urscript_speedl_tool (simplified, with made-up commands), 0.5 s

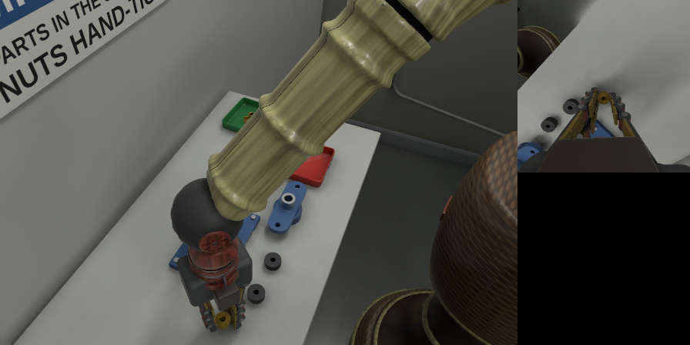R -58 643 276, 0 100 0, -89 0 -45, 24. Camera 670, 0 73 68, 100 0 0

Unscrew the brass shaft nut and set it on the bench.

speedl(in_tool([-0.001, 0.000, 0.004, 0.00, 0.00, 0.00]), a=5)
rq_move(184)
